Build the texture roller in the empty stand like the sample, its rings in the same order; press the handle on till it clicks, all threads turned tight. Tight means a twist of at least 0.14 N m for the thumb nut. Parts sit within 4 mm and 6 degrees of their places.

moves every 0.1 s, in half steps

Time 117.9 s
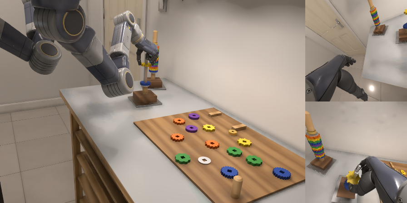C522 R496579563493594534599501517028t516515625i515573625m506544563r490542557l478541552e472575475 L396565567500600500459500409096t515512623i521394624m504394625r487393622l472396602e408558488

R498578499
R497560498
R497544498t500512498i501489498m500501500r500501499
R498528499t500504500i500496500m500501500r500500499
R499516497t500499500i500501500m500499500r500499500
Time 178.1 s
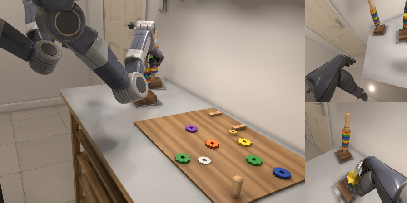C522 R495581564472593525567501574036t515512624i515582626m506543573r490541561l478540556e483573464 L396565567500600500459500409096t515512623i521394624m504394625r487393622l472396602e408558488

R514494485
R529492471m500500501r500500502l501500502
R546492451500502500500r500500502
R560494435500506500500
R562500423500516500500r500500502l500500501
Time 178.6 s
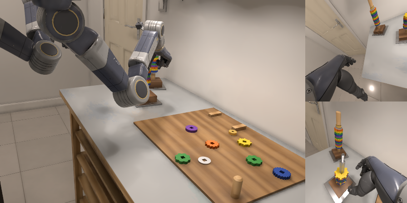C522 R506580554472593526569501572039t515510625i515584625m506544574r490541565l479540558e485575458 L396565567500600500459500409096t515512623i521394624m504394625r487393622l472396602e408558488

R559510417500526500500r500499501l500499501
R555518416500530500500e483528450
R553522415498532499500
R553522415498534499500
R553522415500536500500
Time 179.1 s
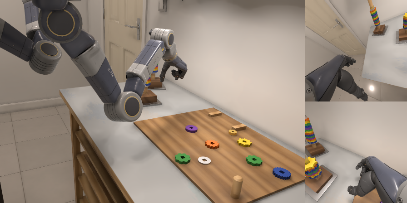C522 R522585530481593532587501549039t515510625i515584625m506544574r490540566l478539559e479583445 L396565567500600500459500409096t515512623i521394624m504394625r487393622l472396602e408558488

R553522415500536500500
R553522415498534499500
R553524415498534499500
R553524415498534499500
R553522415498534499500e483508478
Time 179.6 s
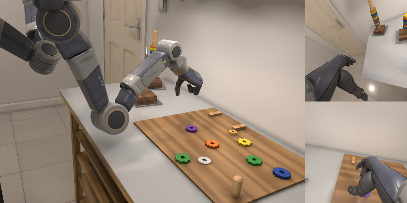C522 R538592507493593537598501518039t515510625i515584625m506544574r490540566l478539559e470589437 L396565567500600500459500409096t515512623i521394624m504394625r487393622l472396602e408558488

R553522415498534499500
R553522415500536500500
R553522415500536500500
R550522416498534499500
R550522416498534499500
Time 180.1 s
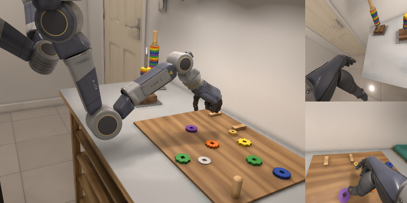C522 R554599483505593536599501484039t515510625i515584625m506544574r490540566l478539559e466590434 L396565567500600500459500409096t515512623i521394624m504394625r487393622l472396602e408558488

R553522415498534499500
R555522416500536500500
R554520418500536500500e516492489
R552522417498534499500
R552520417498534499500
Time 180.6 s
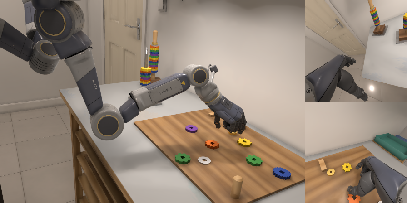C522 R570606460517593532588501452039t515510625i515584625m506544574r490540566l478539559e469588432 L396565567500600500459500409096t515512623i521394624m504394625r487393622l472396602e408557488

R550520420498534499500
R544518431499530497500
R537514443501524498500
R528510454500520500500
R522506464498516499500
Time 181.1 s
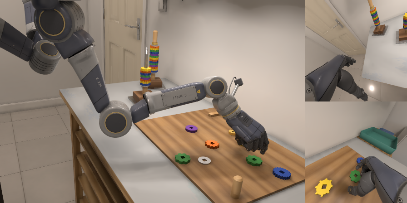C522 R583611441525593527572501431039t515510625i515584625m506544574r490540566l478539559e476585431 L396565567500600500459500409096t515512623i521394624m504394625r487393622l472396602e408557488

R512504477498510499500
R505500487500506500500
R501500494500502500500
hold
hold
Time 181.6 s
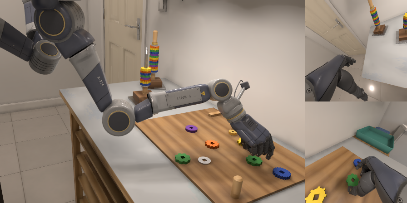C522 R585612438526593525569500427039t515510625i515584625m506544574r490540566l478539559e478584431 L396565567500600500459500409096t515512623i521394624m504394625r487393622l472396602e408557488

hold
hold
R497512498
R496524495i500499500
R496528495500502500500t500505500i500495500m500500499
R497524498t500503500i500497500m499500500
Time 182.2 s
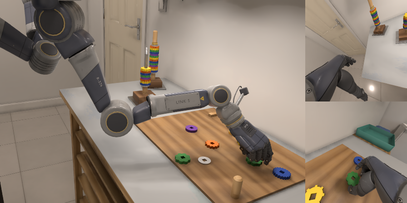C522 R585617437526593525568500427035t515512625i515581626m506544574r490540566l478539559e476585431 L396565567500600500459500409096t515512623i521394624m504394625r487393622l472396602e408557488

R496518500t500504500i500495500m499500500
R498508499t500503500i500496500m500500501
R498502499t500504500m501500500
hold
Rt500502500i500497500
Rt500508499i500492499m500500498r500500499l501500499
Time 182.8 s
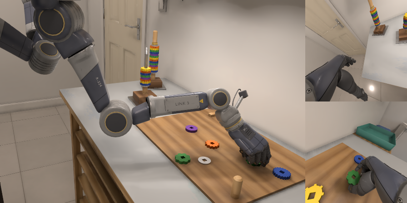C522 R585619437526593525568500427031t515513625i515576626m507544574r490540566l478539559e476585431 L396565567500600500459500409096t515512623i521394624m504394625r487393622l472396602e408557488

Rt500514498i501487498m500500497r500500497l501500497
Rt500516498i501486497m500500497
R498498499t500516498i501486497m500500497r500500497l501500497
R497480501m500500497r500500497e504498493
R495454504500498500500m500500497r500500497l500500498
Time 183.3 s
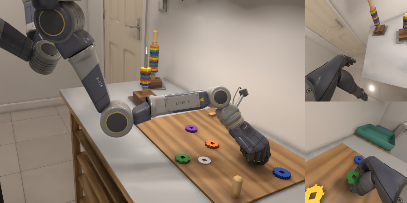C522 R585616438526593525568500427028t515515624i514573625m507544569r491540561l479539555e476585430 L396565567500600500459500409096t515512623i521394624m504394625r487393622l472396602e408558488

R487428513501494498500m500500497r500500497l500500498
R474416531500488500500
R459426553500480500500m500500497r500501497l500501498
R449440570500474500500
R442452577500472500500m500500497
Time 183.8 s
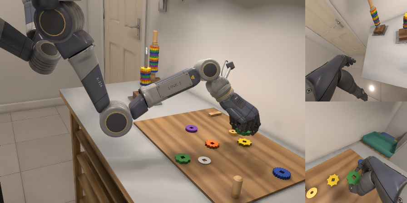C522 R575597451522593529580500440028t515515624i514573625m507544565r491541557l479540552e475586432 L396565567500600500459500409096t515512623i521394624m504394625r487393622l472396602e408558488

R441458579500472500500m500501498r499501499l500501499e488506504
R443458580500472500500e493504503
R442458582500470500500
R440460581502470501500r500502499l500501499
R441458579502470501500
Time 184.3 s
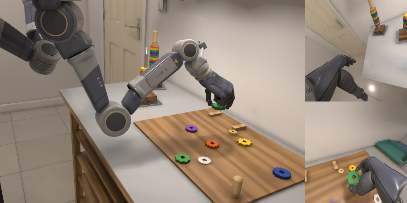C522 R559586474513593534593500464029t515515624i514573625m507545563r490542556l478541551e473587434 L396565567500600500459500409096t515512623i521394624m504394625r487393622l472396602e408558488

R443458580500470500500
R443458580500470500500
R443458580500472500500
R442456582500472500500e528482519
R440458581502470501500e532480521
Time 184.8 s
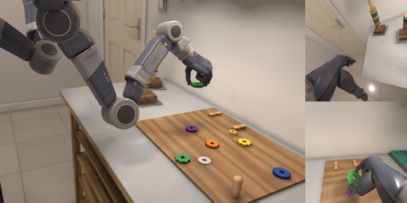C522 R543575497504593536600500491029t515515624i514573625m507545563r490543556l478542551e478584439 L396565567500600500459500409096t515512623i521394624m504394625r487393622l472396602e408558488

R441458579502470501500e530478527
R443456580500470500500
R442456582500470500500
R440458581500472500500
R440458581502472501500
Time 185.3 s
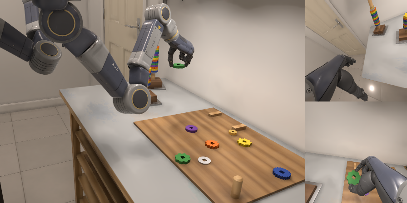C522 R526563520493593535598500519029t515515624i514573625m507545563r490543556l478542551e486577449 L396565567500600500459500409096t515512623i521394624m504394625r487393622l472396602e408558488

R443458580502470501500
R443458580500470500500
R440460581500472500500e519460551
R439464582502472501500e512460549
R439472582502470501500e502466550
